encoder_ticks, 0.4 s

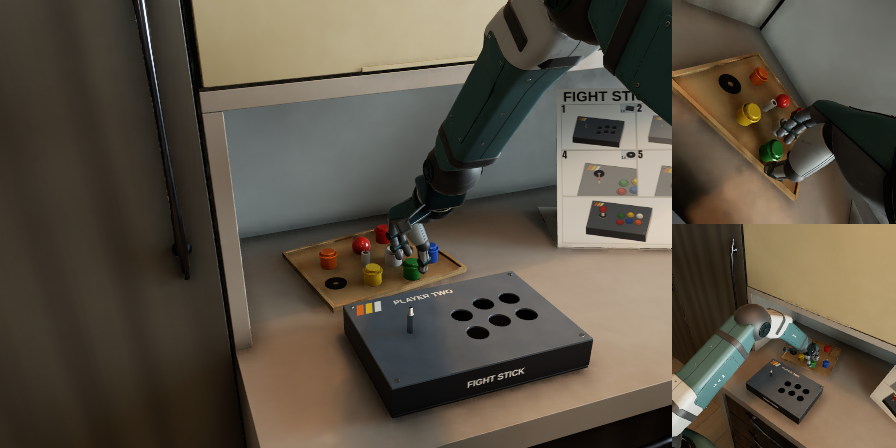R joints 22 59 80 0 -15, 708 -252 45, 1 -17 -99, 98 -17 4, 42, tips 15 18 125, 24 75 126, 6 75 125. Torso joints 616. Camera 78 362 519, 73 -53 -42, -60 -80 -4
2295,2722,2956,2053,1880,42,15,18,125,24,75,126,6,75,125,616

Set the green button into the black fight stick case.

2293,2741,2947,2040,1879,27,15,26,125,24,66,126,6,66,125,616
